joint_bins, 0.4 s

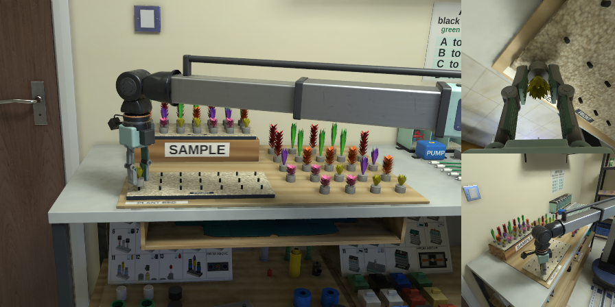R joints 23 90 250 260 0 -90 21, 940 -386 60, 0 0 -100, -70 -71 0, 26. Torso joints 658. Base. Camera 836 690 445, -11 -95 -29, -99 11 3

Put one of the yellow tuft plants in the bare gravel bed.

128 125 128 128 128 130 128 53 128 128 128 128
